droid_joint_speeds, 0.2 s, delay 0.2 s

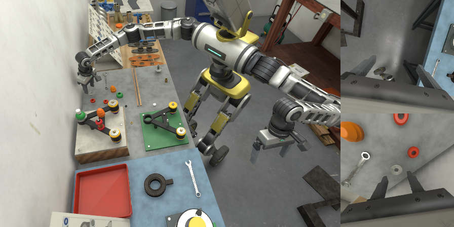R joints 78 49 -87 48 -101 75 -119, 557 -490 43, 9 -15 -98, 87 49 0, 52. L joints 133 98 -113 129 -98 109 -92, 303 434 208, 13 22 -97, 87 -50 0, 110. Torso joints 325. Base. Camera 793 411 836, -45 -44 -78, -73 68 3

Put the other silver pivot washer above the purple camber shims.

[-0.07, -0.07, 0.00, -0.13, 0.02, -0.08, -0.05, 0.53, 0.00, -0.01, 0.00, 0.00, 0.00, 0.00, 0.01, 0.00, 0.000, 0.000, 0.000, 0.00]
